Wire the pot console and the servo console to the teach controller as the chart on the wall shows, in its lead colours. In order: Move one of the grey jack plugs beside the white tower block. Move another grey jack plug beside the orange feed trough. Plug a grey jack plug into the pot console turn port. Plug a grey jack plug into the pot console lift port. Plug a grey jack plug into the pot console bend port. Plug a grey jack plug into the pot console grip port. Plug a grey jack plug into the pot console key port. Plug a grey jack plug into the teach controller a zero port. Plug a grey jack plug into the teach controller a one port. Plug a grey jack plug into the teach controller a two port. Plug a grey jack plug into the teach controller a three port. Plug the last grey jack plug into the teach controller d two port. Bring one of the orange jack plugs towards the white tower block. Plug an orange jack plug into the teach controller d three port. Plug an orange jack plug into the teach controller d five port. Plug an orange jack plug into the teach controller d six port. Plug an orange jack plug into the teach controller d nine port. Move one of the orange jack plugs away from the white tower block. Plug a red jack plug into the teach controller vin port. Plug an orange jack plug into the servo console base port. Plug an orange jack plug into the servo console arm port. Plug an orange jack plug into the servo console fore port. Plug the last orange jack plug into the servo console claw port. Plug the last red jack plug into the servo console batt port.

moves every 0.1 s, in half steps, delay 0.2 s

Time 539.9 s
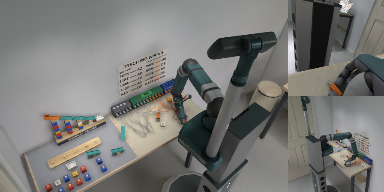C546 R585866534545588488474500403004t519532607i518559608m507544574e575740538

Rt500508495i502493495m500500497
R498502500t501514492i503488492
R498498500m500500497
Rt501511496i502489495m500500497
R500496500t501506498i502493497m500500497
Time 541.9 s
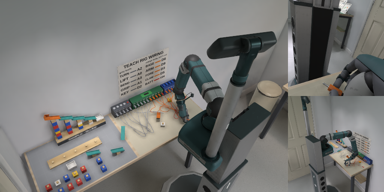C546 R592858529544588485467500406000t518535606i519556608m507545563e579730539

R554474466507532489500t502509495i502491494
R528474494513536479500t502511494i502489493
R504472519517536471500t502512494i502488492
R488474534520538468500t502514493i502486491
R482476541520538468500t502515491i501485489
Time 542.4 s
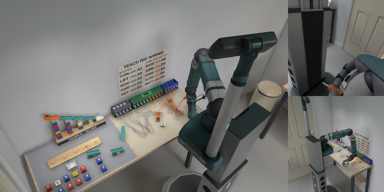C546 R601851526553583480442518420000t519536606i521556608m507545563e590720539

R481476543522540470500t502512494i502487492
R484476541521540472500t502511495i502490493
R484476541521542474500t501506497i501493496m500500499
R486478542521544474500
R486478542522546477500
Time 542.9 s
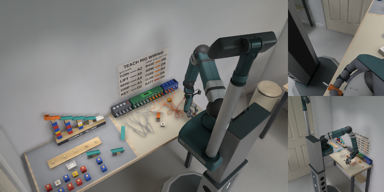C546 R597844536565571472427548452000t519536606i519556608m507545562e588713536

R488480540522546478500
R489484538519546480500m500500501
R491488537519548482500
R491490537521550482500
R492490535520550484500
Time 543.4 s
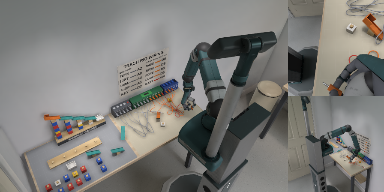C546 R594840545563565458425566490000t519535606i519556608m507545562e588709535

R492494533518548486500
R492496531517550488500
R492496531519550488500
R493496529519550490500t502508497i502492495
R495496530516550492500t501507497i501493495
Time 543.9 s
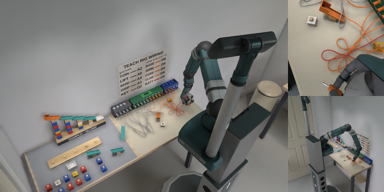C546 R591838553549566443440573533000t519535606i519556608m507545563e590706534

R495498530516550492500t502508497i502492495
R495498530518552494500t501507497i501493496
R493496527517552496500t502508496i502492495
R493494527517552496500t501510495i502490494
R495496528517552498500t502512494i503489492
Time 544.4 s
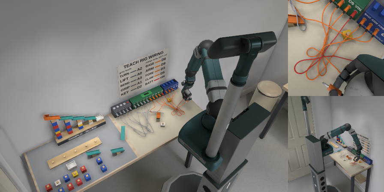C546 R588838561524573436469568566000t519535606i519556608m507545563e592703533

R496496526516552500500t502513493i502487491
R496496526516552500500t502515492i503486490
R494496525516552502500t502516491
R494496525516550504500
R494496525517550504500
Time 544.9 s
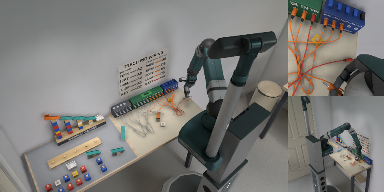C546 R586837568495582443506558582000t519536606i519556608m507545563e594700531

R494498525517552506500
R494498525517552508500
R493500527516552510500
R493502527516550512500
R492508531516550512500
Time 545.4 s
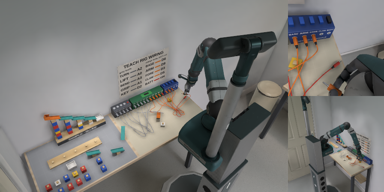C546 R583837577465588467544547577000t519536606i519556608m507545563e594699530

R491516539517550514500
R489528547517550516500
R489542555516550518500
R487552561514546518500
R486558565514540518500
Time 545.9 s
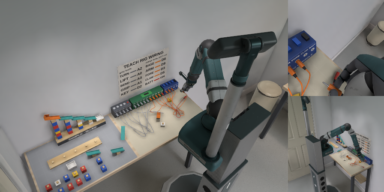C546 R580842588446584497567545559000t519536606i519556608m507545563e593706534

R483558562513530515500
R481554551508518510500
R484540539
R493522521
Rt502514492
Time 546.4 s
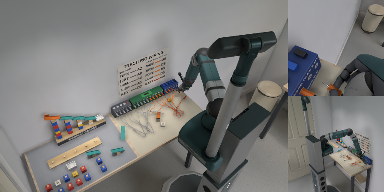C546 R574856604439577516574549547000t519536606i519556608m507545563e590723539

Rt501510495i502490493m500500499
Rt501506497i502493495
R500500502499496498500
R496502509492484492500
R492502515488476489500m500500501
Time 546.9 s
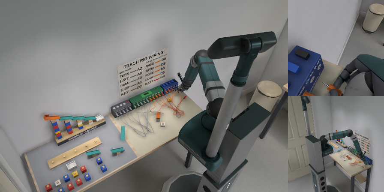C546 R574857605439578514573548548000t520535606i520556608m507545562e590725540

R489502520490478491500
R489500522493486494500
R489500520497492497500
R490500516
hold
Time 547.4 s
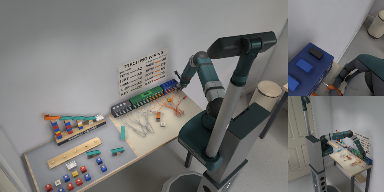C546 R572858609443582500569547555000t519535606i520556607m507545563e589729540

Rt502508497i501492495
Rt502510496i501490494
Rt502512495i501488493
R497498505t503513493i501487491
Rt504514492i501486490
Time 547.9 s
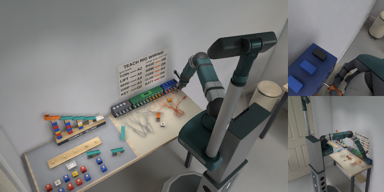C546 R572858609443582500569548555000t518535606i521555608m507545563e589729540

Rt505516491
R501498504
R504498499t504516491
R508498492
R512500484500502500500
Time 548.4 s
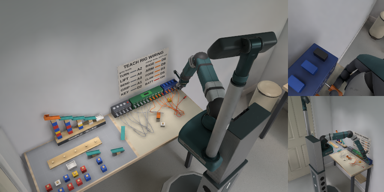C546 R571857609443582500568547555000t519535607i519555607m507545563e589729540

R515500481t502512494i502489493
R512500482500502500500t502507497i501493496m500500499
hold
Ri499492495
Ri502493496
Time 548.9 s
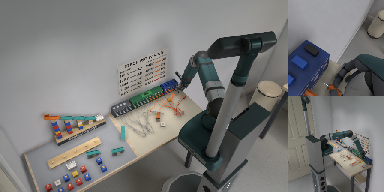C546 R574857605443582501569547555000t519535607i519556608m507545562e590727540

hold
R497498503497494497500
R496496509489486493500
R492494515489484493500
R490496516493488496500
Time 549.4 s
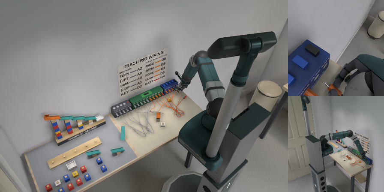C546 R574857606445583495568548556000t520535607i520556608m507545562e590727540

R490498516
R490500516
R493500513500498500500
Rt502508496i500492494m500500501
R496498507t503509495i501490493
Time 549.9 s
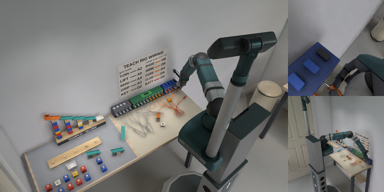C546 R572857609447584489565549558000t519535607i520556608m507545562e589731541

R495498505t503511495i501489493
Rt503513493i502488492
Rt504515492i499485489
Rt505517491
R501500504i502486490
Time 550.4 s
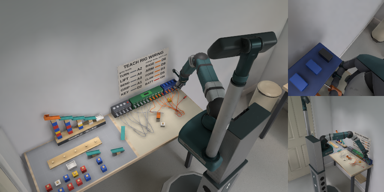C546 R571856610447584489565549559000t518535607i520555608m507545563e589730540

R503500505t504517491
R507500498500502500500
R509500490
R513502480500502500500t503515492i503487492
R513500479t502511494i502491494m500500499
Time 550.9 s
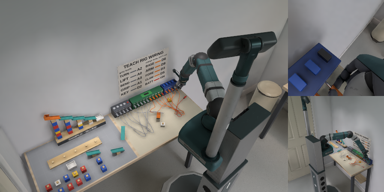C546 R572857608447584490565548558000t520535607i519555607m507545563e589729540

R510498486t501507496i501494496
hold
hold
hold
R495502505490504500500
R491504510482506500500
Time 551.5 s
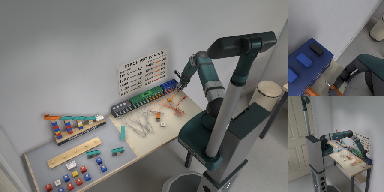C546 R574857606447584490566548558000t520535607i519555607m507545562e590727540

R488504516485504501500
R488500516492502500500m500500501
R490500516
R492500517500498500500
hold
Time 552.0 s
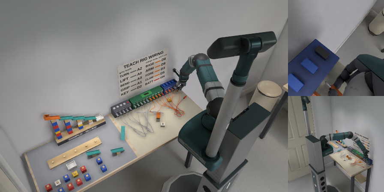C546 R571857609446583483568554550000t520535607i519555607m507545562e589733541

hold
Rt501509496i502492496
Rt501511495i502491495
R499500504t501513493i502489493
R499498506500502500500t501514492i502487491
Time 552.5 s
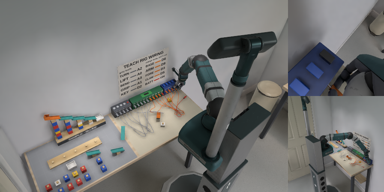C546 R571857610447583483567554551000t520535607i519556608m507545563e589734541

R496498507500504500500t502515491i502485489
R496498509
R496500507
Ri503486490
R499500506
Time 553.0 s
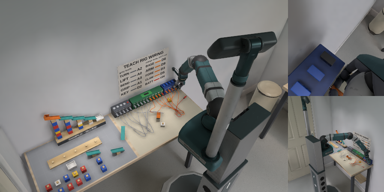C546 R570857611446583484568554550000t519536606i519556608m507545563e589736541

hold
hold
hold
hold
R500500500
